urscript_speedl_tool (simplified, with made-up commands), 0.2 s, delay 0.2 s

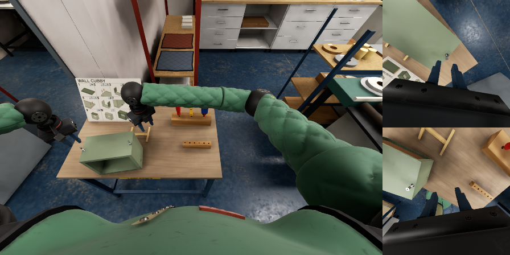R -215 587 422, 0 100 1, 69 0 73, 42. L -528 585 329, 0 100 0, -83 0 -56, 26. Base. Head 0 54. Camera 860, 0 82 58, 100 -1 0

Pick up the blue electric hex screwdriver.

right: speedl(in_tool([-0.079, 0.260, 0.007, 0.01, 0.00, -0.55]), a=5)
right: rq_move(143)
left: speedl(in_tool([-0.001, 0.003, 0.001, 0.00, 0.00, 0.00]), a=5)
left: rq_move(194)
set_base([0.000, 0.000, 0.00])
set_head([0.00, 0.00])
